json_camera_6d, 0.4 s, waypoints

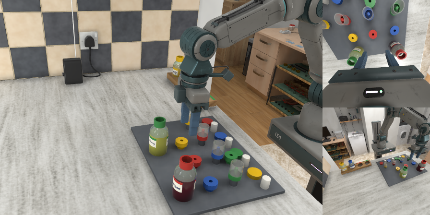R 74 46 837, -6 88 48, 26 48 -84, 55. Camera 603, 6 -88 -47
{"arm": {"position": [0.074, 0.046, 0.837], "rotation": [0.963, -0.075, 0.259, 0.263, 0.476, -0.839], "gripper": 0.055}}

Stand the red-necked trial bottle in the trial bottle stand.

{"arm": {"position": [0.066, 0.105, 0.758], "rotation": [0.943, -0.105, 0.317, 0.328, 0.466, -0.822], "gripper": 0.054}}
